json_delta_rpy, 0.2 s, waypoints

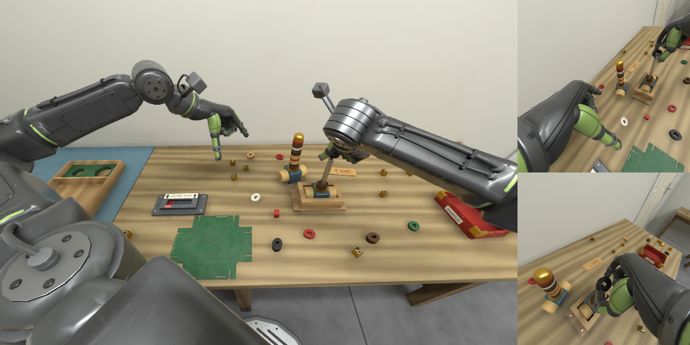R 543 103 206, 20 34 -92, 86 -51 0, 18, tips 17 23 107, 17 68 108, 6 45 65, -10 42 58, -22 41 53. L 401 337 237, 0 -39 -92, -100 0 0, 72, tips 15 12 123, 15 -106 124, 6 -44 74, -10 -40 66, -21 -39 59. Base. Head 34 45. Camera 90 48 552, 59 39 -71, 55 -83 0

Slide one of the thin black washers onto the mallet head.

{"right": {"position": {"x": 0.6, "y": 0.3, "z": -8.2}, "rotation": {"roll": 0.1, "pitch": -0.1, "yaw": -0.1}, "grip": 0.03, "thumb": {"thumb_x": 0.0, "thumb_y": 1.9, "thumb_z": -1.9}, "index": {"index_x": 0.0, "index_y": -4.1, "index_z": -1.2}, "middle": {"middle_x": 0.0, "middle_y": 0.0, "middle_z": 0.1}, "ring": {"ring_x": -0.2, "ring_y": 0.2, "ring_z": -0.9}, "little": {"little_x": 0.3, "little_y": 0.0, "little_z": 0.2}}, "left": {"position": {"x": 0.0, "y": -0.1, "z": 0.1}, "thumb": {"thumb_x": 0.0, "thumb_y": -0.3, "thumb_z": 0.1}, "index": {"index_x": 0.3, "index_y": -0.1, "index_z": 0.5}, "middle": {"middle_x": 0.0, "middle_y": 0.0, "middle_z": -0.1}, "ring": {"ring_x": 0.0, "ring_y": -0.1, "ring_z": -0.2}, "little": {"little_x": 0.3, "little_y": 0.0, "little_z": -0.1}}, "head": {"pan": -0.1, "tilt": 0.0}}
